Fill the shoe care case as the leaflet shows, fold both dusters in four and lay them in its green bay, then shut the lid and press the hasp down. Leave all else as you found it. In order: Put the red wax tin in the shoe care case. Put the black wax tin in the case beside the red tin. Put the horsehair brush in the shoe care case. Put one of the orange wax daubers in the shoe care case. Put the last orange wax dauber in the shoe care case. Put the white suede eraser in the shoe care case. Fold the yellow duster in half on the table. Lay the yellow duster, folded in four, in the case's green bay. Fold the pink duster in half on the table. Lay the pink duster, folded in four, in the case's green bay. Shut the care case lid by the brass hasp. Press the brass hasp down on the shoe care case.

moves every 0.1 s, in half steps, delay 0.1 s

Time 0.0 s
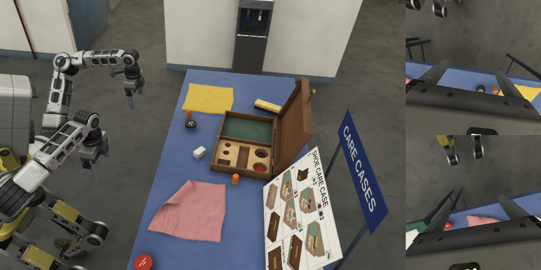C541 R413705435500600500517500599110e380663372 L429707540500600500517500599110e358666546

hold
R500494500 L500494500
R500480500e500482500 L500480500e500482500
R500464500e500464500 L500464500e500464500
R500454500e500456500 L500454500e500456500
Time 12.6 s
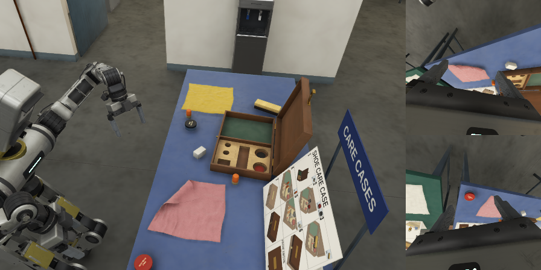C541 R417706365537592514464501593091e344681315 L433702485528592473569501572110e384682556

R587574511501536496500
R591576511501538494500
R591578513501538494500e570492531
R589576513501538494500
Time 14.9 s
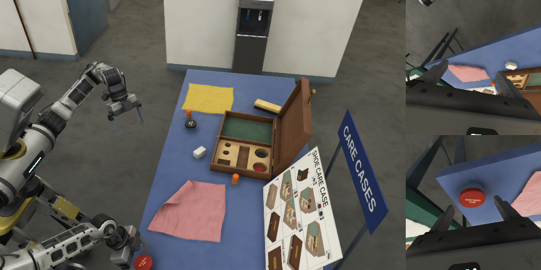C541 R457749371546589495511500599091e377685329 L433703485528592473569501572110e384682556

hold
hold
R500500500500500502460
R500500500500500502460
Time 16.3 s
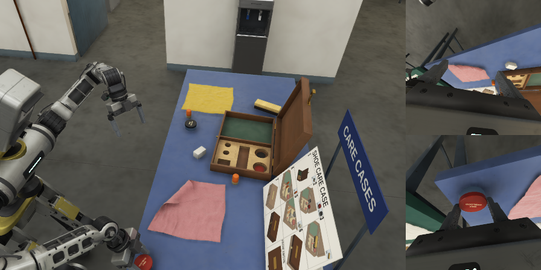C541 R457751371545589496511499599061e378686329 L433702485528592473569501572110e384682556

R500468500
R500444500
R499426494500502500500
R489426473500508500500
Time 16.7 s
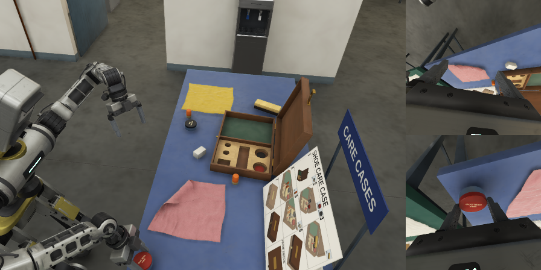C541 R457744371545589496511499599061e377684329 L433702485528592473569501572110e384682556

R477436451500514500500e462476482
R465456425498522500500e448486470
R458476406498528500500e441500463
R457486402500528500500e439508464
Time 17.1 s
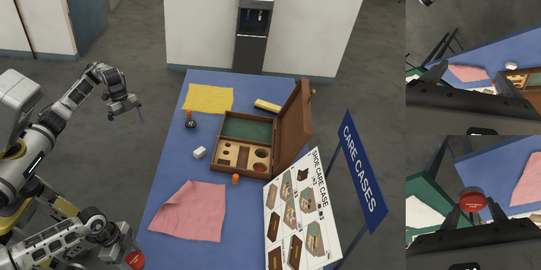C541 R453731361545589490521500598061e369679325 L433702485528592473569501572110e384682556

R458488410500526500500
R468490434500520500500
R481494461498512500500
R493496481498506500500
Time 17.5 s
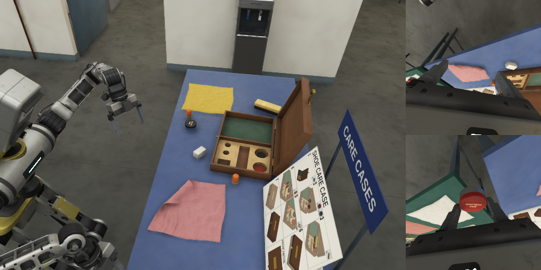C541 R444728342542589483539499592061e357682318 L433702485528592473569501572110e384682556

hold
hold
hold
B500500502
B500500508
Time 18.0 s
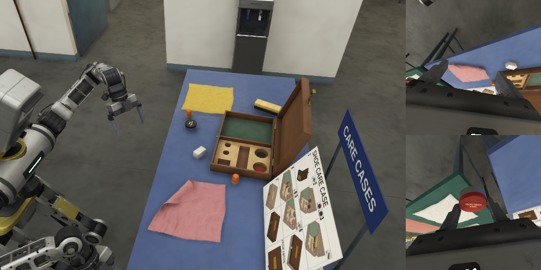C541 R443728339542589481542500591061e356682317 L433702485528592473569501572110e384682556

B500500516
B500500525
R500500502 B500500534
L498500502 B500500542
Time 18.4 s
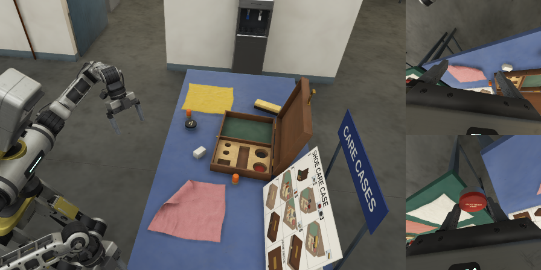C541 R448728345543589483537500593061e361682319 L431702490529592474566501575110e378682559

B500500549
R500498502 B500500556
B500500562
R502500502 B500500567
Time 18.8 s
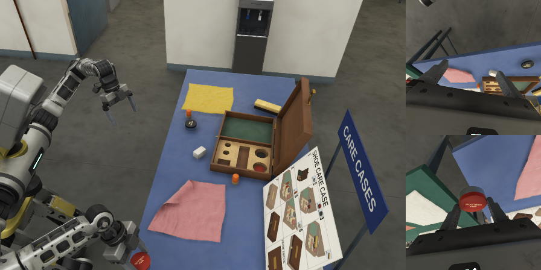C541 R461728364545589489523500597061e379682325 L423702505532592479554501584110e360682565

B500500571
L500500502 B500500575
B500500578
R500498500500498500500 B500500580
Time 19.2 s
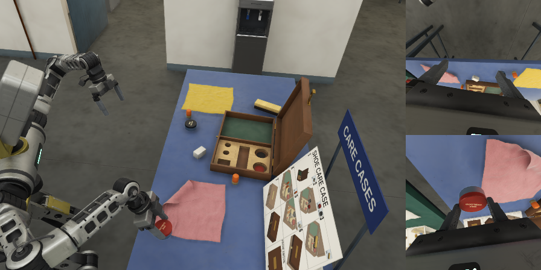C541 R475728395546589499502500600061e404682339 L406702524536592486534501594110e332682569

B500500580
B500500580
B500500579
B500500577
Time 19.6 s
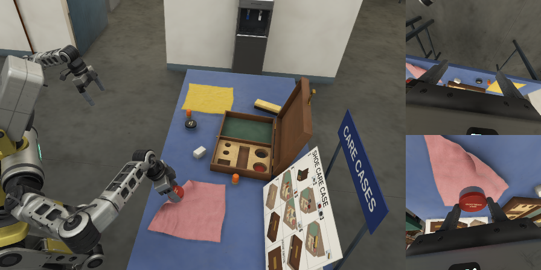C541 R482728432544589511476500597061e426682361 L384702541539592495510501599110e301682566

B500500574
B500500570
B500500566
R499500499 B500500560
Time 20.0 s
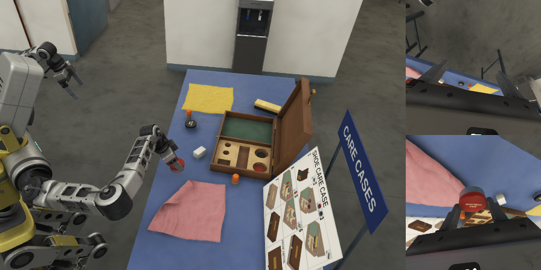C541 R480728467541589521455500589061e442682386 L359702551539592504487501599110e273682557

B500500554
L501500499 B500500547
B500500540
R502500499 B500500531
